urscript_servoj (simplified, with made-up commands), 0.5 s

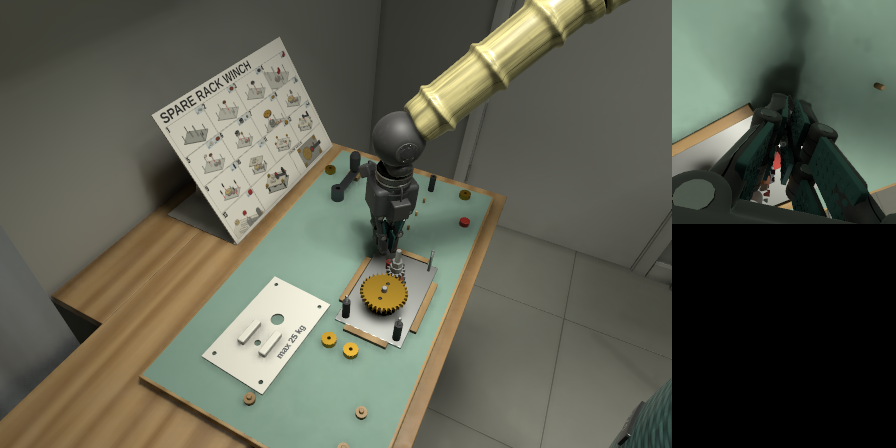R joints 137 21 34 114 -53 -49 85, 662 -94 63, 0 0 -100, -48 -88 0, 6. Torso joints 522. Camera 308 439 701, 49 -54 -69, -73 -69 2
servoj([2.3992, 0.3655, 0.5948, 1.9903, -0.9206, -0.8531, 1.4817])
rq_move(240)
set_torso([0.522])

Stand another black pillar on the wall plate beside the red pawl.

rq_move(212)
